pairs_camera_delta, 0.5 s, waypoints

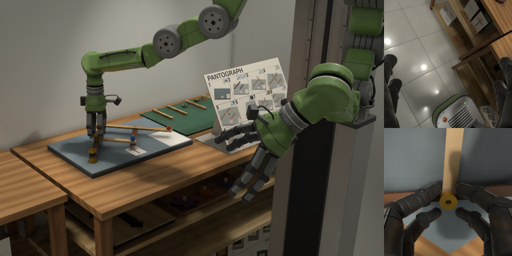R -338 17 1894, -2 93 38, -2 38 -93, 18, tips 18 -17 147, 18 17 147, -18 18 146, -18 -17 147. L 84 80 1086, -69 61 38, -16 -64 75, 126, tips 18 74 147, 18 -74 147, -18 -74 147, -18 74 147. Base. Camera 809, 2 -93 -38

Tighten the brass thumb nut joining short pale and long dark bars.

R: position x=-1 y=+0 z=+0 rotation rx=+1.1 ry=-49.5 rz=-20.3 thumb thumb_x=+0 thumb_y=+0 thumb_z=+0 index index_x=+0 index_y=+0 index_z=+0 middle middle_x=+0 middle_y=+0 middle_z=+1 ring ring_x=+0 ring_y=+0 ring_z=+0 | L: position x=+0 y=+0 z=+0 | base forward=+0 left=+0 turn_left=+0.0
